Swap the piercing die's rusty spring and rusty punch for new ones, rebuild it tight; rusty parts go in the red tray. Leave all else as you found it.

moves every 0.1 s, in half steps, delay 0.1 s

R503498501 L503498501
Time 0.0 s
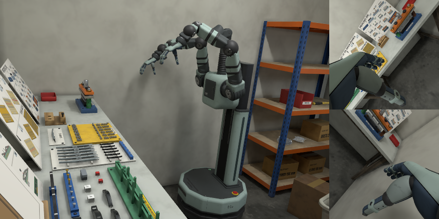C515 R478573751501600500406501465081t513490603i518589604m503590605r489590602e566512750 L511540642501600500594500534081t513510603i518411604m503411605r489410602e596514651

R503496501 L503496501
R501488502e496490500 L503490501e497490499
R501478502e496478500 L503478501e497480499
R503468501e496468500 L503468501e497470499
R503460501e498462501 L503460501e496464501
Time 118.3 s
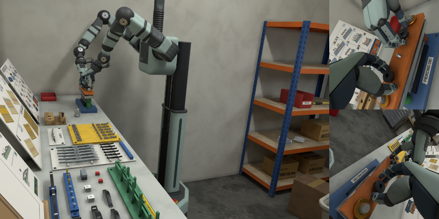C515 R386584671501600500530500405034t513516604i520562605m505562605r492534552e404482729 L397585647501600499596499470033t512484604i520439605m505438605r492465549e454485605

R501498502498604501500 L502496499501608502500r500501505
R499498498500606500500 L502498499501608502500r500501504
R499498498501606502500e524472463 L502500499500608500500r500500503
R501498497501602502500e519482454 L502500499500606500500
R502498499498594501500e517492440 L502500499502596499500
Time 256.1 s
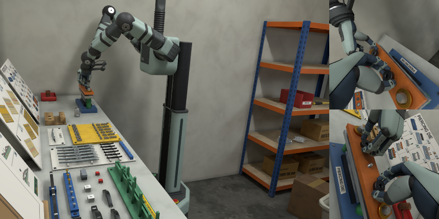C515 R386585671501600501431501428021t513520604i520553606m505554605r492534548e412476724 L397585647499600501517501402021t513477604i520444605m505443606r492464547e452493602

R501498504498590501500 L504500500500590500500
R501498504500588500500 L504500500500588500500
R503498503501582502500 L504498500498582501500t499489498i499506499m500506498
R503498503501554502500m500495498r499501499 L504498500498550501500t499491498i499505499
L504500500499518498500m501505498
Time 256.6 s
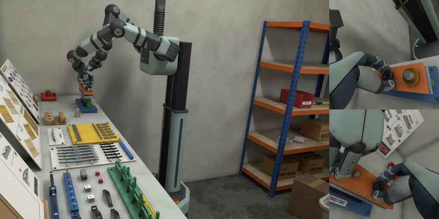C515 R385585671500600500400500491021t513520604i520553606m505554605r492535547e421476702 L397585647499600501448501415021t513477605i520444605m505443606r492464547e443500615

hold
hold
Rt501509498i499493498m499497499 L504498500498498501500t500492498i499504499m500504498
R503500501500496500500t500503500i500498500m500499500 L504498500498496501500t500497500i500501500m500502500
R503498501500490500500t500499500i500501500m500501500 L504500500500488500500t500501500i500499500m499500500
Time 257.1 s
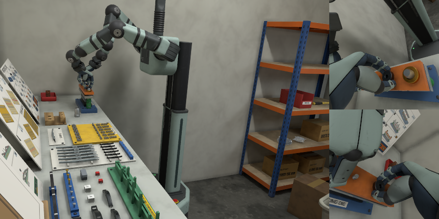C515 R385585671500600501400500492021t513520604i521553606m505554605r491536547e421476702 L397585647500600500447500415022t512478605i520444605m505443605r492464547e443501615

R503498501500478500500 L504500500500476500500m500499500
R503500501500452500500t500499500i499501500m500501500 L503498501500452500500i500499500
R503500501500426500500m500501500e480486559 L501498504500426500500t500501500i500498500m500499500
R503498501500414500500t500497500i500502500m500503500 L501498504501414502500t500503500i500497500m500497500
R504496499500412500500t500496500i500506499m500506500r500499503e461506588 L503498503503414501500t500505500i500495500m500495500r500501502e539480444
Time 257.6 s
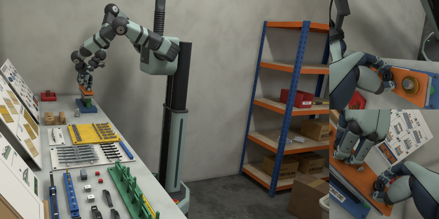C515 R386585671500600501417501444027t514518604i520557606m505557605r491536547e416474715 L397585647500600500497500400027t512480605i520442605m505440606r492464547e449495606

R502498499499412498500t499497500i500508498r501498505 L501496502502412499500m500497500r500502505
R502498499499404498500t499499500i500505499r501498506 L499496503500404500500r500502505
R502500499500396500500t499501500r500499505 L501498502500398500500r500501505
R503498501498392501500i500499501r500500504 L501498502500394500500r500500504
R503498501500392500500 L500498500500394500500r500500503e496482523
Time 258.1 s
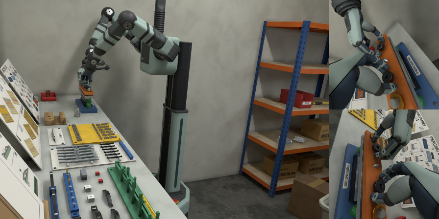C515 R386585671500600501483501401035t513515604i520563605m505562605r492534553e409478730 L397585647501600500570500429034t512484605i520438606m505437606r492466553e456490599

R503498501500396500500t500501500 L498498501500398500500t500499500
R502500499500402500500 L498498501500400500500
R503500501500404500500 L499500503500402500500
R505500502502402499500 L499498503500402500500
R507498502502400499500 L500498500500400500500
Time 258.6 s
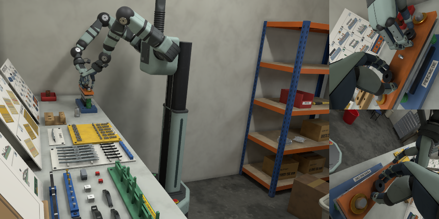C515 R386585671500600500570500429033t513516604i520562606m505562605r492534555e404487724 L397585647501600501599499515033t512483605i520438606m505437606r492466555e452484614

R506498500502398499500 L502500499499396498500
R504500500502426499500 L502500499500424500500
R504500500500468500500 L503500501498464501500
R504498499500494500500 L504500500
hold
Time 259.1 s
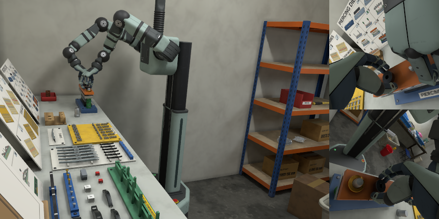C515 R386585671500600500599500484033t513516604i520562606m505562605r492534555e403496710 L396585647500600500571500570033t512483605i520438606m505437606r492466555e445488635

hold
Rt500501500i500497500m500499500 Lt500498500i500501500m500502500
Rt500504500i500494500m500496500 Lt500495500i500505500m500505500
Rt500505500i500493500m500495500 Lt500494500i500506500m500506500
Rt500505500i500493499m500495500 Lt500494500i500506500m500506500
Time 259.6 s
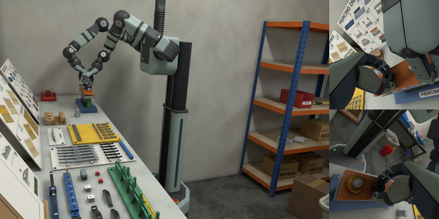C515 R386585671500600500599500483026t513519605i520557606m505559605r492534555e403496710 L396585647500600500571500570026t512480605i520442606m505441606r492466555e445488635

Rt500499500i500493499m500495500 Lt500499500i500506500m500506500
Rt500499500i499498500m500495500 Li500506499m500501499
Rm500494500 Lt501495498i499502499m500503498
R503498501t500507499i499497499m500499499 Lt501489497i499503498m500505497r500500499
Rt501512498i499493498m500497498r500500498 Lt501486496i499505498m500507497r500500497
Rt501515496i499492497m500496497 Lt501490498i499505499m500506498
R502498499500502500500t501510498i499494498m500496498r500500498 L502498499500502500500
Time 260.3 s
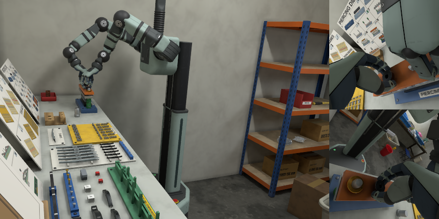C515 R386585671500600500599500483023t512520605i520555606m506555606r492534555e403496710 L396585647500600500571500570021t513478604i520445605m505443605r492466554e445488635

R502498499500532500500r500500498 L502498499500534500500t500490498r500500498
R502498499500576500500r500500498 L504498499500578500500r500500498e520482424
R502498499500600500500i499493498r500500498 L504498500501598502500
R502498499500602500500t502510498i499492498m499494498r500500498 L504498500501600502500r500500498
R502498499500598500500t503512497r500500498 L504498499501598502500t500488497r500500498
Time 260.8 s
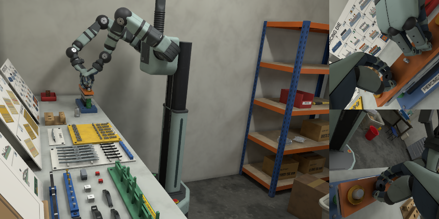C515 R386585671500600500581500441022t511521604i520555606m506555605r492534551e403491719 L396585648500600500595500530021t513478605i520445605m505444605r492466551e449484622

R500498500498596501500t503511498r500500498 L504498499501596502500t500487496i500506498m500506498e534508416
R500498500499596503500t503509498i499494498m500496498r500501498 L504498499501598502500t500486496m500507498r500499498
R500498500501602502500i499493498r500501498e515472528 L502498499500604500500
R500498500500606500500t502511497m500495498 L502498499500608500500
R501498502498606501500t502512497i498492498r500501499 L504498499501610502500r500499499
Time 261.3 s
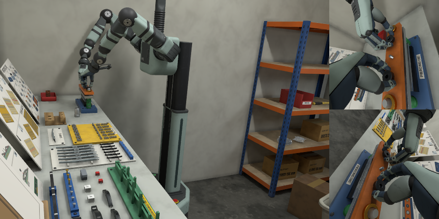C515 R386585671500600501501501400022t512520604i521554605m505555605r492535548e407481731 L397585648501600500582500443021t513477604i520445605m505443606r492465548e456487602

R501498502499604503500t502513497m500494498 L504498499501608502500
R501498502499598503500e520488445 L504498499500600500500
R500498500498592501500e518498435 L504498499500592500500
R501498502498590501500t501511498m499495499 L502498499498588501500
R501498502500590500500t501513497m499495498 L502498499498588501500
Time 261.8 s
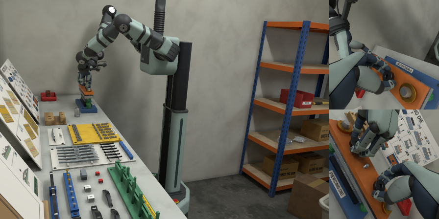C515 R386585671501600500415501447021t513521604i520555606m506554605r492536547e415475714 L397585647500600501492501400021t513477604i520445605m505443606r492464547e448496608

R500498500500584500500t501511498i499492498 L504498499500582500500t499489497r500499500
R501498502501554502500t501509498i499494498m500497499 L504498500500552500500t499490498i499505499m500507498
Rt502510498i499494498 Lt500491498m500506498
hold
hold
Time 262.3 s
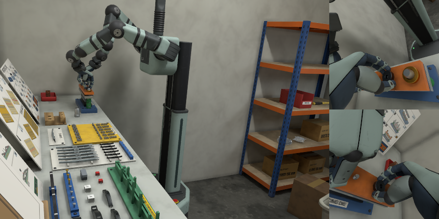C515 R385585671500600500400500493022t512520605i520554605m505554605r492536547e421476702 L397585647500600501447501415021t512478605i520445605m505443606r492464547e443501616

Rt502510498 Li499504499
hold
Rt501505499i500497499m500498499 Lt500495499i500502500m500503499
Rt500501500i500501500m500501500 Lt501500500i501500500m500501500
R503498501500494500500t500499500 L503498501500494500500t500501500m500499500
R503498501500486500500m500501500 L503498501500486500500i500499500
R503500501500464500500t500499500i500501500m500501500 L503498501500464500500t500501500m500499500
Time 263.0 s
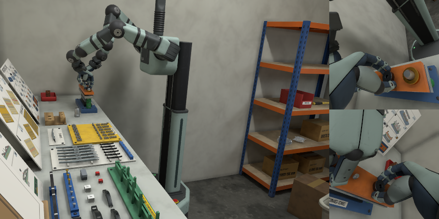C515 R385585671500600501401500489025t512518605i520556606m505555605r492536547e421476702 L397585647500600501450501413024t512480605i521444605m505442606r492464547e443501615

R502500499500436500500t500499500i500501500m500502500e478490554 L503498501500436500500i499498500m500499500
R503498501500418500500t500495500i500505500m500505500e475488570 L503498501500418500500t500505500i500495500m500495500
R503496501500414500500t500496500i500506500m500506500r500499504 L503498503500414500500t500504500i500495500m500496499r500501504
R504498500499414498500t501498500r500498505 L501498504502414499500i500496500
R502500499499408498500t501501500r500498506 L499498503502408499500r500501504
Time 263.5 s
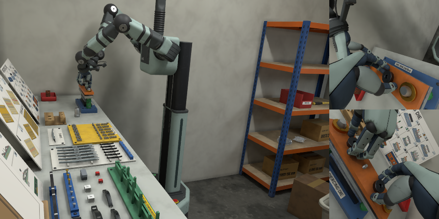C515 R386585671500600501427501432034t512514605i520561606m505561605r492535549e415474717 L397585647500600500513500401033t512483605i520439606m505437606r492464549e450494606

R502500499499398498500r500499504 L499498503500400500500m500501500r500501504
R502498499498394501500t500502500r500500503 L501498502500396500500t501500500m500501500r500501504e520478490
R504498500498392501500 L500498500500394500500r500501504
R504498500500394500500 L500498500500396500500
R504498500500398500500 L500500500500400500500
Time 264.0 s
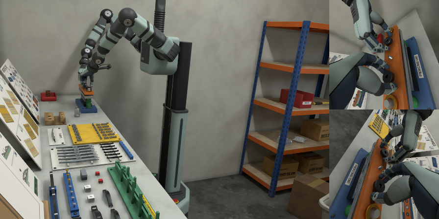C515 R386585671500600500523500403033t513516605i520562606m505562605r492534555e405483730 L397585647501600501592499461033t513484605i520438606m505438605r492466555e456485604

R504500500500402500500 L500500500500402500500
R504500500502404499500 L499498503500402500500
R504498500502402499500 L499498503500400500500
R505498502502398499500 L500500500499396498500
R505500502502408499500 L502500499499406498500e467538577
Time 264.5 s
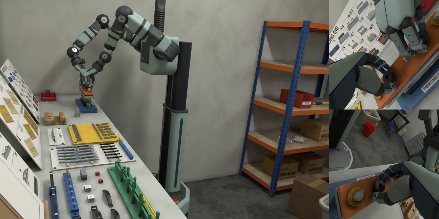C515 R386585671500600500588500452033t513517605i520562606m505562605r492534555e403491719 L396585647500600501591499541033t513484605i520438606m505438605r492466556e449483624

R504500500502446499500 L503498501498444501500
hold
R504498499500500500500
L504500500
R504498500
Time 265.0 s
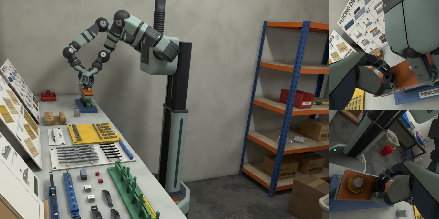C515 R386585671500600500599500483033t513517605i520562606m505562605r492534555e403496710 L396585647500600500572500570033t513484605i520438606m505438605r492466556e445487635

Rt500501500i500498500m500499500 Lt500499500i500502500m500501500
Rt500505500i500495500m500496500 Lt500495500i500505500m500504500
Rt500506500i500494500m500495500 Lt500494500i500506500m500505500
Rt500505500i500494500m500495500 Lt500495500i500506500m500505500
Rt500500499i500494500m500495500 Lt500499500i500506500m500505500
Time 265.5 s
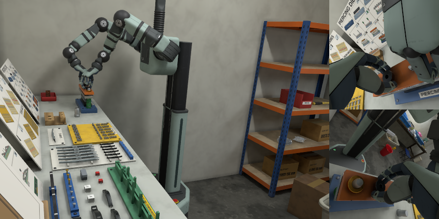C515 R386585671500600500599500483025t513520605i520556606m505558605r492534555e403496710 L396585647500600500572500570024t513480605i520444606m505442605r492466556e445487635

Ri500494500m500495500 Li500506500m500501500
Rt500503500i499498500m500499500 Lt500495499i499502499m500502499
Rt501509499i499497499m500499499 Lt501489497i499503498m500504498r500500498
Rt501514497i499495498m500497498r500500498 Lt501487497i499504498m500505498
Rt501516496i499493498m500495498 Lt500490498m500504499r500500497
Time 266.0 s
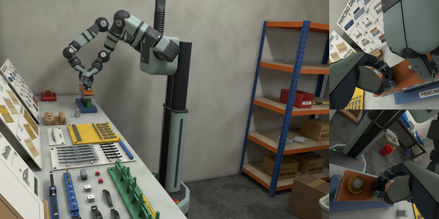C515 R386585671500600500599500483022t513520605i520554606m505556605r492534555e403496710 L396585647500600500572500570022t513479604i520445605m505443605r492466555e445487635

Rr500500498
R504498499500532500500i499492498m500494498r500500498 L502498499500532500500r500500498
R504498499500578500500r500500498 L502498499500578500500m500505498r500500498
R503498497500600500500r500500498 L504498499501600502500e528484395
R501498497500600500500 L504498499501600502500t501488497i499505499r500500498
R501498497498596501500t503514497r500500498 L504498499501598502500t501487497m500506498r500500498
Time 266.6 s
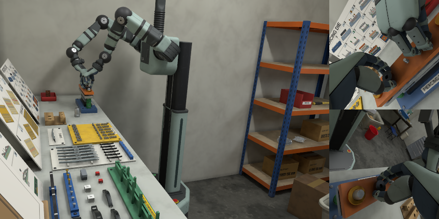C515 R386585671501600500580500440021t511521604i521553606m505555605r492534551e403491719 L396585648501600500595499530022t513479605i520446605m505444605r492466551e449484623

R501498497499598503500 L504498499501598502500t501486496r500500498
R499498498501600502500 L504498499501602502500i499506498r500499498
R500500500500604500500t503515496r500501498 L504498499501608502500t500487496
R500500500498608501500e518474508 L502498499501610502500e500534468
R500500500499610503500 L502498499501612502500
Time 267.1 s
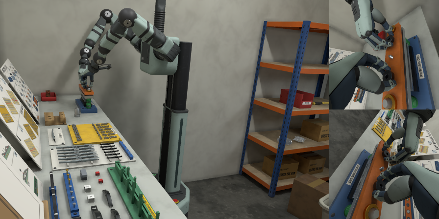C515 R386586671501600501499501400021t512521605i521553606m505555605r492534549e407481730 L397585647500600500581500441021t514478604i520445605m505444605r492465548e457488601

R501500502501608502500e519482461 L502498499500608500500r500499499
R501500502500598500500t504514496i498492497r500501499e514494452 L502498499498598501500
R501500502498588501500 L502498499498590501500
R501500502499586503500 L502498499500588500500
R500500500501588502500 L504498499500588500500
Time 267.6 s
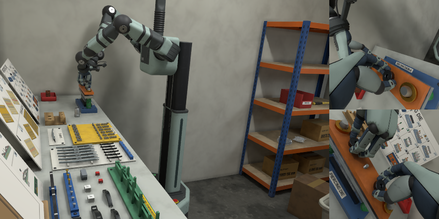C515 R386586671501600500418501442020t513522604i521554606m505555605r492536547e413476720 L397585647500600500499500400021t514477604i520445605m505443605r492464547e450495605

R500500500500582500500 L504498499498580501500
R500498500498550501500 L503498501498548501500
Lt500489497
hold
hold
